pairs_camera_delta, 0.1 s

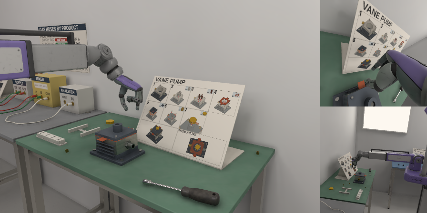R -108 3 998, -1 97 23, 99 -2 12, 13, tips 15 24 122, 15 67 123, 6 37 87, -9 32 78, -18 33 70. Base. Camera 1235, -1 -97 -25

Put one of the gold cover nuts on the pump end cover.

position x=-26 y=+0 z=+54 rotation rx=+0.7 ry=-16.9 rz=-4.9 grip=-5 thumb thumb_x=+0 thumb_y=+4 thumb_z=+0 index index_x=+0 index_y=-1 index_z=+0 middle middle_x=+0 middle_y=-1 middle_z=+1 ring ring_x=+0 ring_y=+0 ring_z=+0 little little_x=+0 little_y=+0 little_z=+0 | base forward=+0 left=+0 turn_left=+0.0
